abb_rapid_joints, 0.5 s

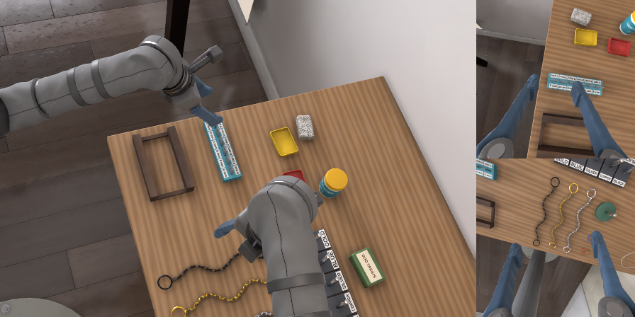R joints 93 55 -86 108 133 -118 94, 497 -272 236, 0 0 -100, 0 -100 0, 124. L joints 49 6 -35 77 59 -101 39, 717 35 123, 47 -23 -85, -45 -89 -1, 60. Camera 177 -327 1211, 41 19 -89, 69 -71 16
T_ROB_R: MoveAbsJ [93.3,54.5,-86.2,108.3,133.3,-117.5,93.6], vmax, fine, tool0;
T_ROB_R: g_MoveTo 124.0;
T_ROB_L: MoveAbsJ [49.5,5.8,-34.5,76.8,58.5,-100.9,38.6], vmax, fine, tool0;
T_ROB_L: g_MoveTo 59.5;

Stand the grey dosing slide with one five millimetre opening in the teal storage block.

Stop;
